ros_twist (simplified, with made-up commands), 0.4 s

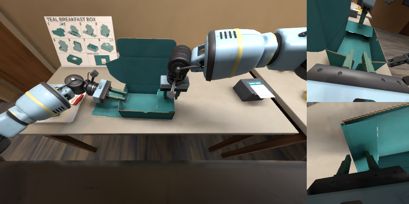R 511 -85 82, 9 -1 -100, 5 100 0, 44. L 517 152 76, -5 -94 -33, -100 5 1, 26. Base. Head 0 55. Camera 198 0 480, 57 0 -82, 0 -100 0

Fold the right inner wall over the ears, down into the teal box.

right_twist: {linear: {x: 0.004, y: -0.004, z: -0.096}, angular: {x: -0.05, y: -0.69, z: 0.00}}
right_gripper: {position: 0.036}
left_twist: {linear: {x: 0.000, y: 0.000, z: 0.000}, angular: {x: 0.00, y: 0.00, z: 0.00}}
left_gripper: {position: 0.027}
cmd_vel: {linear: {x: 0.000, y: 0.000}, angular: {z: 0.000}}
head: {pan: 0.00, tilt: 0.00}
